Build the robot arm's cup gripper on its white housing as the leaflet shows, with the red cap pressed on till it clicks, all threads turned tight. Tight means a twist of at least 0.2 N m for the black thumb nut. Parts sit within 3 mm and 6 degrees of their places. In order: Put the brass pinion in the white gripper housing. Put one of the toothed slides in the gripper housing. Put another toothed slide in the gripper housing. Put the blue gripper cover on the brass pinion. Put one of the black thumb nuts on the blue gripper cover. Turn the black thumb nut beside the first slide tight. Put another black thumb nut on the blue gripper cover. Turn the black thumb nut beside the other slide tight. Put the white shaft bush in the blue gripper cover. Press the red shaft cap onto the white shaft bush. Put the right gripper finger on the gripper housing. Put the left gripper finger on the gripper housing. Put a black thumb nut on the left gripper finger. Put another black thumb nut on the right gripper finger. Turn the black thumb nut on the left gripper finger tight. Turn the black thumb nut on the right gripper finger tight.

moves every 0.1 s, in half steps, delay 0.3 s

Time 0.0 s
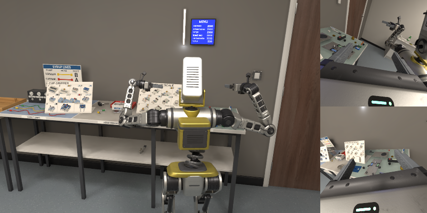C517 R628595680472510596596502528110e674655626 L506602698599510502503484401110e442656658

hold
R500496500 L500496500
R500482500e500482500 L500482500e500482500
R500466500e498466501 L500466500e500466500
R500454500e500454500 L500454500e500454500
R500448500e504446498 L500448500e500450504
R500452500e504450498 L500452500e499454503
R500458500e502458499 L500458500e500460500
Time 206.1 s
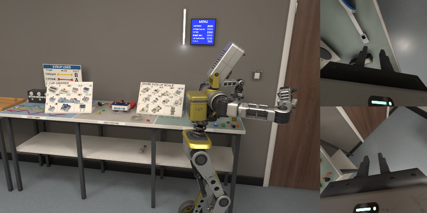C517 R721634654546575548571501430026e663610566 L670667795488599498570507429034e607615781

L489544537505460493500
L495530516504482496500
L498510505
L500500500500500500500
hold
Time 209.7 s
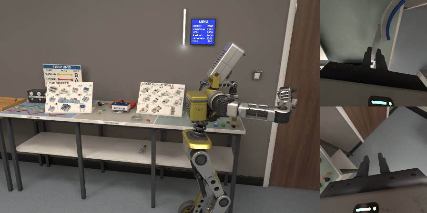C517 R721634655546575548571501430026e663610566 L666672803497600498590502456013e598615783

L512470425502586517500
L512472429504586516500
L513474433505586515500
L513476437509584513500
L513478437511584513500
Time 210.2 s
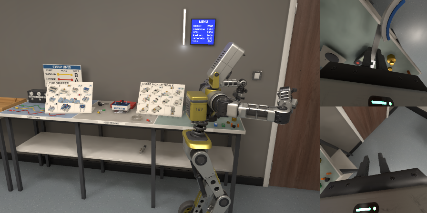C517 R721634655546575548571501430026e663610566 L669663781482598506530511405013e606614781

L516480438512586510500e532484488
L518482437513586507500e528476488
Re502498499 L520482436514586506500e525474487
L521484436515584504500e521480489
L523486435515584499500e518488491
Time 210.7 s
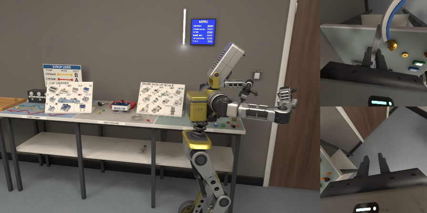C517 R721634654546575548571501430026e663610566 L674657764485594530451520415013e616613778

L523486430514586497500e517490489
L524486428515586495500
L526488422513586491500
L526488418511586490500
L526490413510584488500
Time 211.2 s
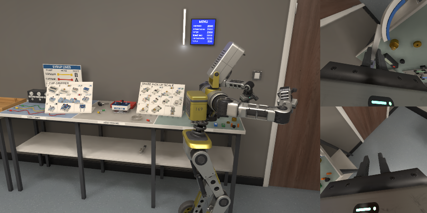C517 R721634655546575548571501430026e663610566 L680653746516588544406527480013e622608775

L527490406507584487500
L526490395504584487500
L525490389504580485500
L522492397500568487500
L517492413499552489500
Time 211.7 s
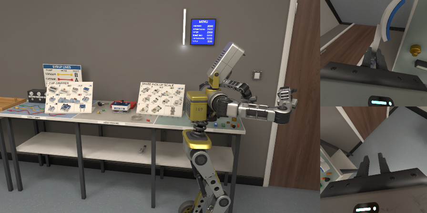C517 R721634654546575548571501430026e663610566 L688650722555580523425535556013e624607773

L510494448499528494500
L504498482499510498500
hold
hold
hold
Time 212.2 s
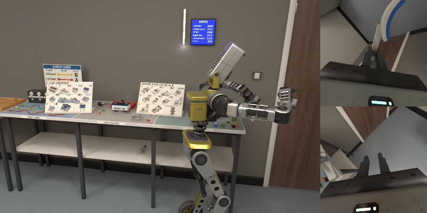C517 R721634654546575548571501430026e663610566 L692648701566575495462539584013e628609770

hold
B498500500
B494500499
B489500497
B482500495
B476500494
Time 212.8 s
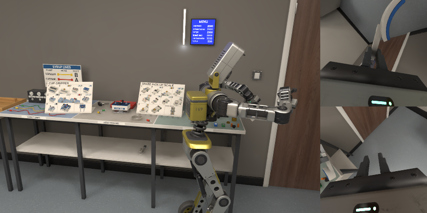C517 R720634654546575548571501430026e663610566 L692648701566575495462540583013e628609771

B471500493
B465500491
B460501489
B455501488
B450501487
